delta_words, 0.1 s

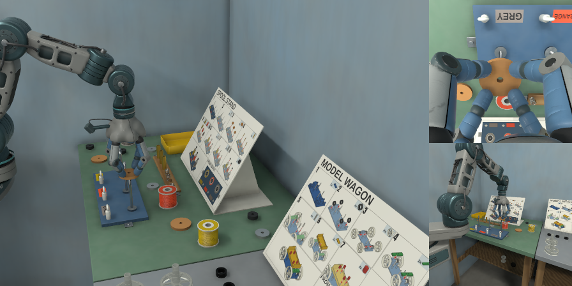R -248 594 1229, 0 100 0, 47 0 88, 38, tips 0 -29 156, 28 0 156, 0 28 156, -29 0 156. Base. Camera 1544, 0 39 92, 100 0 0

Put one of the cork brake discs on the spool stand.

R down 5 close 15t500505498i491500496m500490496r509500496 B500500500
